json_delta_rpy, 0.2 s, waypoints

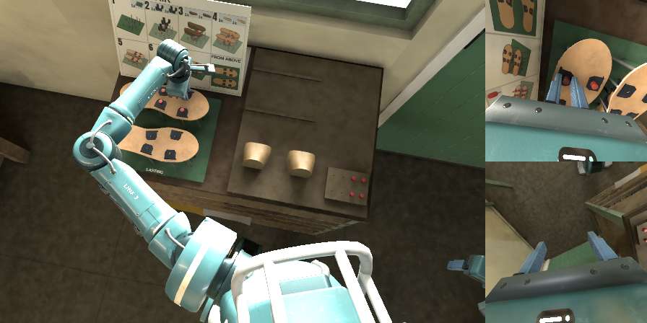R 327 -362 1038, 0 -1 -100, 0 100 -1, 80. L 433 529 965, 0 0 -100, -95 -31 0, 18. Base. Camera 97 150 1951, 23 12 -97, 48 -88 0

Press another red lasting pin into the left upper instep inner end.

{"right": {"position": {"x": 0.3, "y": 0.4, "z": -0.3}}, "left": {"position": {"x": 0.1, "y": -2.2, "z": 13.0}, "grip": 0.21}, "base": {"forward": 0.0, "left": 0.1, "turn_left": 0.0}}
